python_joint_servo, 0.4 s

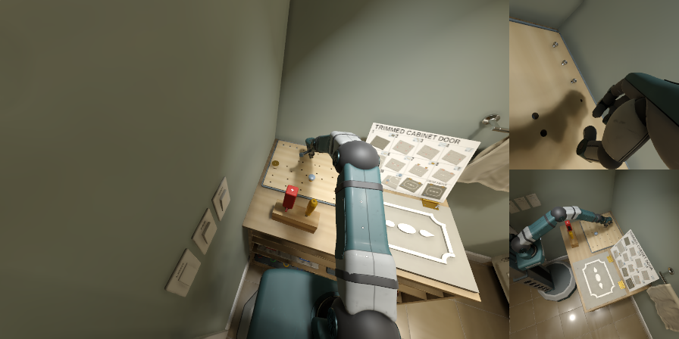R joints -8 65 69 3 -15, 793 108 54, 15 -14 -98, 93 34 9, 8, tips 18 30 106, 18 63 108, 7 43 74. Torso joints 671. Base. Camera 13 194 816, 60 18 -78, 28 -96 0
arm.servo_j([-0.139, 1.127, 1.197, 0.060, -0.268])
arm.gripper.move(0.008)
arm.move_thumb(0.018, 0.030, 0.106)
arm.move_index(0.018, 0.063, 0.108)
arm.move_middle(0.007, 0.043, 0.074)
torso.move(0.671)
base.move(0.000, 0.000, 0.000)

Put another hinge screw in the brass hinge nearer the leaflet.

arm.servo_j([-0.200, 1.311, 0.825, 0.238, -0.263])
arm.move_middle(0.007, 0.043, 0.075)
